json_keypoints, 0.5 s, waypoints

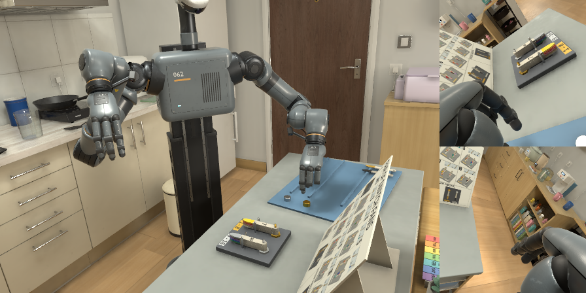R 480 -301 324, 0 1 -100, 100 0 0, 96, tips 17 -13 122, 29 106 123, 6 107 125, -18 107 121. L 463 252 81, 1 -2 -100, -80 59 -2, 14, tips 17 -25 124, 25 -68 125, 6 -44 75, -13 -40 67. Base. Camera 1334 -259 596, -91 24 -34, 28 96 -7
{"right": {"points": [480.0, -302.0, 444.3, 421.7, -301.3, 324.4, 537.7, -301.3, 324.2], "thumb": [16.9, -12.7, 121.9], "index": [29.1, 106.0, 123.5], "middle": [5.6, 107.0, 124.6], "ring": [-18.0, 106.8, 121.1]}, "left": {"points": [461.4, 254.6, 201.1, 449.4, 262.2, 80.8, 476.7, 242.1, 81.6], "thumb": [16.7, -25.4, 123.6], "index": [25.4, -67.5, 125.2], "middle": [5.6, -44.1, 74.7], "ring": [-13.1, -40.3, 66.6]}, "base": [0.0, 0.0, 0.000]}

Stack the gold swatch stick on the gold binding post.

{"right": {"points": [480.1, -302.0, 444.4, 421.9, -301.4, 324.6, 537.9, -301.4, 324.3], "thumb": [16.8, -12.7, 121.9]}, "left": {"points": [404.9, 447.5, 201.5, 392.7, 457.2, 81.3, 419.0, 435.2, 81.8], "thumb": [16.8, -24.9, 123.6], "index": [25.8, -67.5, 125.2], "middle": [5.6, -44.1, 74.8], "ring": [-13.2, -40.3, 66.7]}, "base": [0.0, 0.2, 0.000]}
